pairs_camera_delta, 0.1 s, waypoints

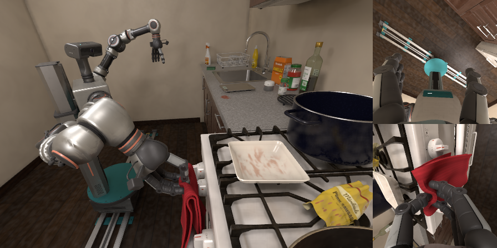R -15 150 428, 65 68 34, -76 57 31, 5, tips 0 -13 145, 23 -2 144, 0 9 147, -23 -3 143. L -206 -485 1280, 7 88 47, 51 37 -77, 126, tips 0 76 145, 23 -74 147, 0 -74 147, -23 -74 147. Base. Camera 1282, -7 -88 -47

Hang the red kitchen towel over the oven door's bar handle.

R: position x=-2 y=+61 z=+32 rotation rx=-0.1 ry=-1.0 rz=+1.0 grip=-5 thumb thumb_x=+0 thumb_y=+27 thumb_z=-15 index index_x=+0 index_y=-7 index_z=-4 middle middle_x=+0 middle_y=-18 middle_z=-8 ring ring_x=+0 ring_y=-7 ring_z=-3 | L: position x=+0 y=+0 z=+0 | base forward=+0 left=+0 turn_left=+0.0
